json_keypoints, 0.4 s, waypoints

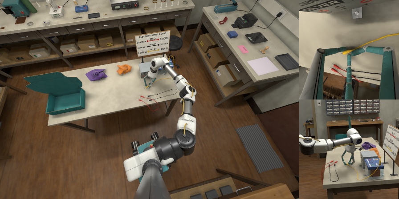R 636 -232 832, -10 33 -94, -71 -68 -16, 20, tips 0 -18 200, 12 7 167, -15 9 199. Base. Camera 86 -31 1820, 37 -15 -92, -38 -93 0
{"arm": {"points": [647.7, -271.4, 944.7, 649.9, -218.7, 835.2, 621.6, -245.8, 828.7], "thumb": [0.0, -17.8, 199.7], "index": [11.5, 6.5, 167.4], "middle": [-15.1, 9.2, 199.2]}, "base": [0.0, 0.0, 0.000]}

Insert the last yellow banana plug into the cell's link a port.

{"arm": {"points": [648.1, -271.8, 943.3, 650.6, -218.7, 833.8, 621.6, -246.6, 827.2], "thumb": [0.0, -17.2, 199.7], "index": [11.7, 6.7, 167.5], "middle": [-15.0, 9.1, 199.3]}, "base": [0.1, 0.3, 0.000]}
